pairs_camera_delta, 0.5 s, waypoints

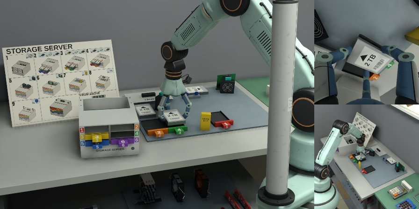R 56 36 1605, -2 91 42, 29 41 -87, 77, tips 0 -47 146, 40 23 146, -40 22 146. Base. Camera 763, 2 -90 -43

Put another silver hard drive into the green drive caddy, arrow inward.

position x=+1 y=+5 z=+1 rotation rx=+0.0 ry=-0.4 rz=-0.1 grip=-15 thumb thumb_x=+0 thumb_y=+15 thumb_z=-3 index index_x=-21 index_y=-10 index_z=-4 middle middle_x=+21 middle_y=-10 middle_z=-5 | base forward=+0 left=+0 turn_left=+0.0
